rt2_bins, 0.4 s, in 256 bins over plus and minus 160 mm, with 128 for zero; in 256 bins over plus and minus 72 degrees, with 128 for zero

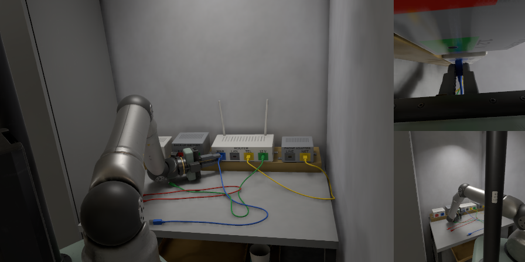R 600 397 62, 93 -37 0, 0 1 100, 11. Base. Camera -162 -590 621, 54 77 -34, 80 -60 -10

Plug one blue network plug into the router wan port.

0 123 125 128 128 128 127 200 128 128 128
